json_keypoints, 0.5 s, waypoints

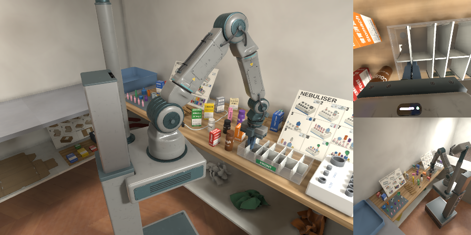R 481 -35 848, 0 0 -100, 33 -94 0, 2. Base. Camera -185 -644 1450, 37 81 -46, 91 -42 -2
{"arm": {"points": [481.2, -35.3, 967.8, 477.2, -24.5, 847.8, 484.5, -45.4, 847.8]}, "base": [0.0, 0.0, 0.000]}

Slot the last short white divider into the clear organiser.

{"arm": {"points": [481.2, -35.5, 967.7, 475.0, -17.9, 847.8, 486.9, -52.4, 847.6]}}
